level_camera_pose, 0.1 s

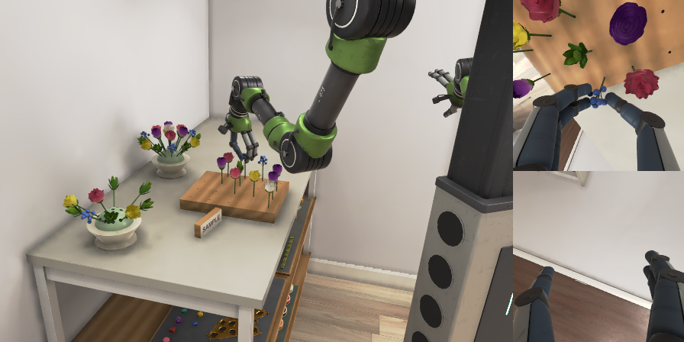R 634 309 1456, -5 22 97, -39 -90 18, 126, tips 0 -75 146, 12 74 147, -12 74 147. L -20 509 1324, 21 98 -6, -67 19 71, 19, tips 0 18 145, 12 -18 146, -12 -17 146. Base. Camera 1471, 1 39 92, 100 -3 0
R659577614495522597461410518126t500500500i500500500m500500500 L495627581521598494433519571019t500500500i500500500m500500500 B500500500

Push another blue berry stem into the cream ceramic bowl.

L495622581521598494433518572004t500495498i500503499m500504499
